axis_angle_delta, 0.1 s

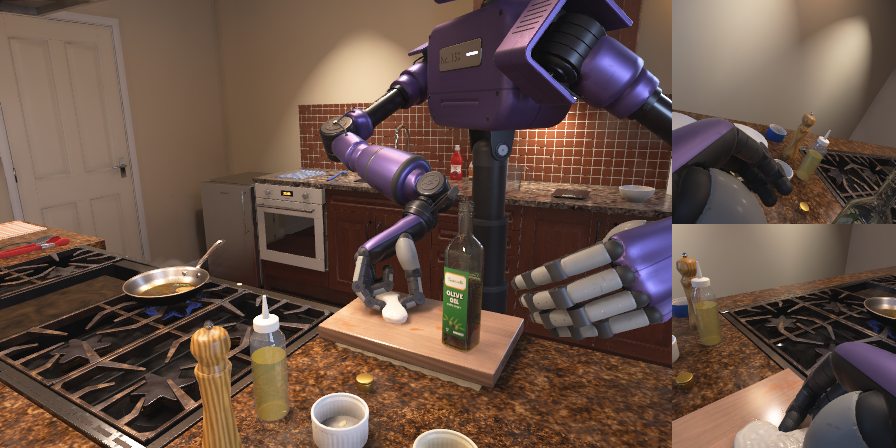R 480 399 39, 8 54 -84, 99 -14 0, 9, tips 30 53 195, 31 102 196, 11 76 117, -17 71 106, -37 71 96. L 308 688 209, 51 -71 -48, -82 -58 -2, 89, tips 26 -24 218, 37 -140 219, 7 -140 219, -22 -141 212, -48 -144 191. Camera 794 1336 504, -20 -95 -25, -98 21 -3

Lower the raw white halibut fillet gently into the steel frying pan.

right position: 0.0 0.0 -0.1; gripper: 0.0; thumb: 0.1 1.7 -0.5; index: 0.3 -1.6 -0.6; middle: 0.0 0.0 -0.5; ring: -0.1 0.1 -0.5; little: 0.0 0.1 -0.4
left position: 0.0 0.0 0.0; rotation: 0.19 0.92 0.35 0.1; gripper: 9.0; thumb: 0.0 0.0 0.0; index: -0.1 -0.1 0.0; ring: 0.0 0.0 0.0; little: 0.0 0.0 0.0
